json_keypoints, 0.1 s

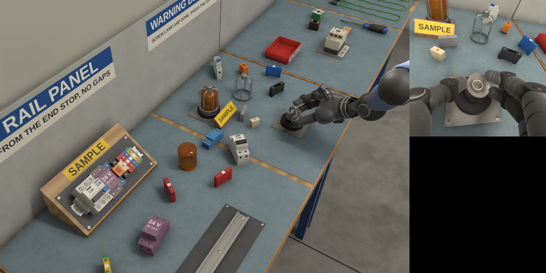R 735 -113 64, 80 17 -58, 31 -94 16, 30, tips 0 -28 176, 15 20 176, -15 28 178. Base. Camera 53 638 903, 61 -37 -70, -51 -86 0
{"arm": {"points": [638.5, -132.4, 133.1, 726.8, -89.4, 59.9, 742.2, -135.7, 67.9], "thumb": [0.0, -28.0, 176.0], "index": [15.2, 19.8, 176.0], "middle": [-15.2, 28.2, 178.1]}, "base": [0.0, 0.0, 0.000]}

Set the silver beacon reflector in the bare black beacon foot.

{"arm": {"points": [638.0, -132.5, 127.8, 728.5, -96.4, 55.6, 739.3, -128.9, 61.3], "thumb": [0.0, -21.8, 174.3], "index": [15.2, 20.1, 176.1], "middle": [-15.2, 18.1, 175.3]}, "base": [0.0, 0.1, 0.000]}
